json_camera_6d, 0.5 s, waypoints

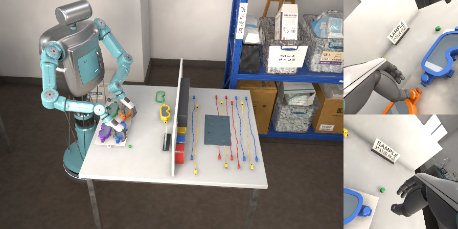R -316 141 2126, 0 80 60, 91 26 -34, 30, tips 15 24 125, 21 69 126, 4 70 125. L -294 6 2378, -9 78 62, -95 -25 18, 30, tips 16 -24 124, 21 -70 125, 4 -69 125. Base. Camera 1483, 1 -80 -60
{"right": {"position": [-0.316, 0.141, 2.126], "rotation": [0.423, -0.545, 0.724, 0.906, 0.258, -0.335], "gripper": 0.030, "thumb": [0.015, 0.024, 0.125], "index": [0.021, 0.069, 0.126], "middle": [0.004, 0.070, 0.125]}, "left": {"position": [-0.294, 0.006, 2.378], "rotation": [-0.300, 0.573, -0.763, -0.950, -0.254, 0.183], "gripper": 0.030, "thumb": [0.016, -0.024, 0.124], "index": [0.021, -0.070, 0.125], "middle": [0.004, -0.069, 0.125]}, "base": [0.000, 0.000, 0.000]}

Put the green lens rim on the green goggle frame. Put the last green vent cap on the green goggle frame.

{"right": {"position": [-0.316, 0.141, 2.126], "rotation": [0.423, -0.545, 0.724, 0.906, 0.258, -0.335], "gripper": 0.030, "thumb": [0.015, 0.024, 0.125], "index": [0.021, 0.069, 0.126], "middle": [0.004, 0.069, 0.125]}, "left": {"position": [-0.295, -0.004, 2.369], "rotation": [-0.299, 0.574, -0.762, -0.952, -0.239, 0.193], "gripper": 0.031, "thumb": [0.015, -0.024, 0.125], "index": [0.021, -0.070, 0.125], "middle": [0.004, -0.069, 0.125]}, "base": [0.000, 0.000, 0.000]}
